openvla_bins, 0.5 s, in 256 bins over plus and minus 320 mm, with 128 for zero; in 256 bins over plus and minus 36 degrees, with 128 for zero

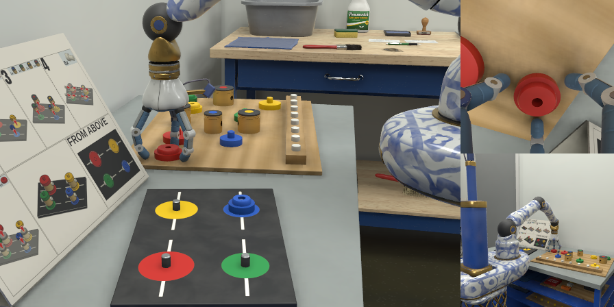R -126 -8 1124, 0 94 33, -20 33 -92, 74, tips 0 -45 147, 39 23 146, -39 23 146. Base. Camera 399, 0 -94 -34

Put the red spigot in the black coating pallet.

128 128 128 128 128 128 115 128 130 128 126 127 128 129 127 128 128 128 128
